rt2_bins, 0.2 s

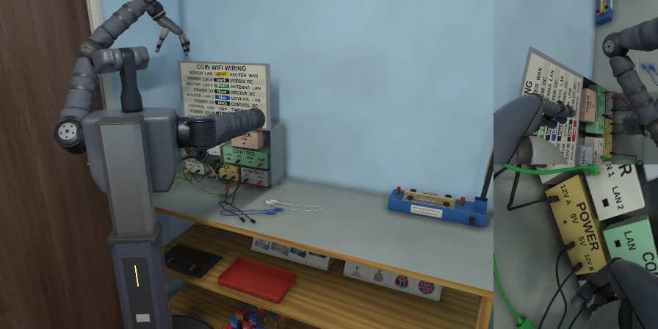R 492 -242 858, -7 -44 -89, 98 -19 2, 15, tips 15 25 124, 15 68 126, 7 43 74, -10 40 66, -22 39 60. L 423 -93 1450, 15 16 -97, -13 98 15, 96, tips 15 12 123, 21 -106 124, 4 -106 125, -13 -107 122, -28 -104 102. Base. Camera -1350 -373 1599, 94 -1 -35, -2 -100 -3

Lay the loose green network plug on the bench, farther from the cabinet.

0 124 125 118 133 129 112 215 128 128 128 128 128 128 128 128 128 128 128 128 128 128 128 128 128 128 128 128 128 0 128 128 128 128 128 128 128 128 128 128 128 128 128 128 128 128 128 128
